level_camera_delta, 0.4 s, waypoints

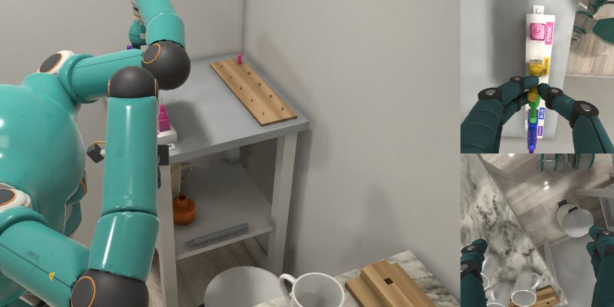R -132 656 705, 0 100 0, 0 0 100, 126, tips 0 -75 146, 12 74 147, -12 74 147. L -187 694 1243, 0 100 0, -91 0 -41, 0, tips 0 8 146, 12 -6 146, -12 -10 146. Base. Camera 847, 1 60 80, 100 -2 0

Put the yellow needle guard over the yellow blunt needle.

R500500500 L499507500t500497499i500501500m500505498 B500500500
